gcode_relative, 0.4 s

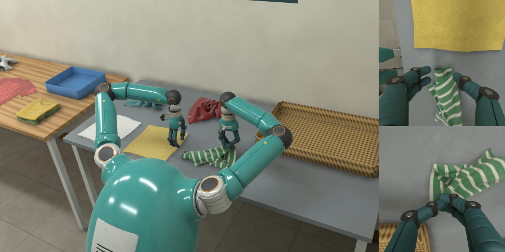R 512 -89 97, 0 1 -100, 0 100 1, 0, tips 0 -3 142, 12 2 143, -12 7 145. L 451 146 89, -2 -1 -100, 100 1 -2, 41, tips 0 30 145, 12 -29 146, -12 -29 146. Base. Camera -714 -715 1153, 68 47 -56, 50 -86 -10

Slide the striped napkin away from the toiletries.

T1 G91 G1 X15.6 Y-1.1 Z4.3 A0.0 B0.1 C0.5 S0.0
T2 G91 G1 X0.0 Y0.0 Z0.0 A0.0 B0.0 C0.0 S40.7
